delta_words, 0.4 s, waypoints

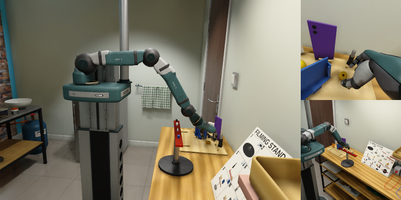R 362 459 1045, 18 91 36, 89 0 -46, 29, tips 15 16 125, 15 77 125, 6 44 75. Base. Camera 511, 0 21 98, 100 -2 0

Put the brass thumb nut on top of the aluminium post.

R right 3 down 20 away 8 ccw 1 close 6t500505500i500497500m500501500 B500500500
